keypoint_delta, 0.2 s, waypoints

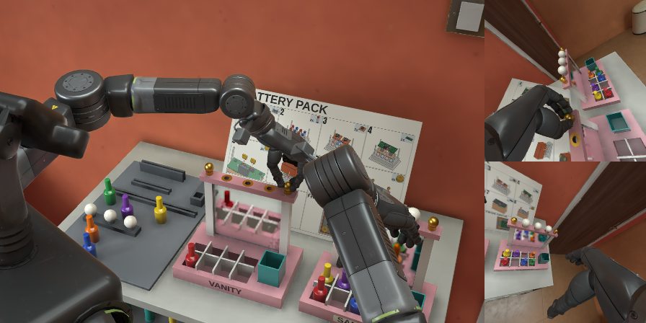R 203 696 711, 0 100 0, 85 0 53, 96, tips 15 -12 123, 21 106 124, 4 106 125, -13 107 122, -28 104 102. L 90 800 1009, 0 100 0, -99 0 12, 9, tips 15 -35 124, 24 -59 126, 2 -57 125, -10 -43 56, -22 -42 51. Camera 1039, 0 59 80, 100 1 0

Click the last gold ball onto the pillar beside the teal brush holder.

R500500500 L500500500495500501504500500t500500500i500499499m498499499r500500499l501500501
